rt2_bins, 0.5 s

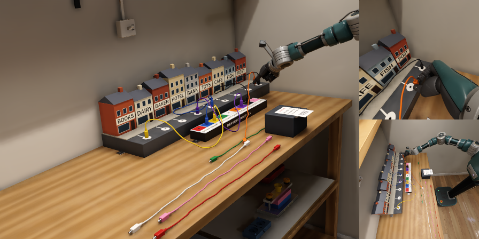R 758 -443 95, 69 15 -71, 21 -98 0, 0, tips 15 36 125, 16 57 127, 7 45 62, -10 43 56, -22 42 51. Base. Camera -160 1148 550, 62 -71 -32, -77 -64 -8

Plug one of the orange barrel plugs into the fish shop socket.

0 128 128 128 128 128 128 255 128 125 130 127 131 130 128 128 128 128 128 128 128 128 128 128 128 128
